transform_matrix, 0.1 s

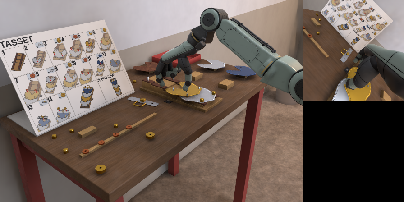R 601 99 872, 0 0 -100, 91 42 0, 44, tips 20 12 147, 20 98 145, 8 53 90, -13 48 80. Base. Camera -92 782 1277, 69 -58 -43, -65 -76 -1
matrix: -0.419 0.908 0.000 0.601 0.908 0.419 -0.002 0.099 -0.002 -0.001 -1.000 0.872; gripper: 0.044; thumb: 0.020 0.012 0.147; index: 0.020 0.098 0.145; middle: 0.008 0.053 0.090; ring: -0.013 0.048 0.080
base: 0.000 0.000 0.000

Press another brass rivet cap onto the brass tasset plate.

matrix: -0.504 0.864 0.001 0.601 0.864 0.504 -0.002 0.123 -0.002 -0.001 -1.000 0.868; gripper: 0.032; thumb: 0.021 0.021 0.131; index: 0.022 0.089 0.130; middle: 0.008 0.052 0.090
